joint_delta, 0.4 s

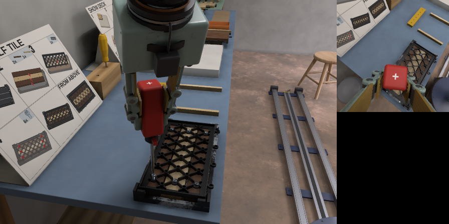R joints -33 43 109 -41 37 130, 706 284 153, 19 -36 -92, -88 -48 1, 41. Torso joints 228. Camera 563 777 452, 18 -85 -50, -98 -21 -1

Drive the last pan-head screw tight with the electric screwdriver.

R502506504494487503491
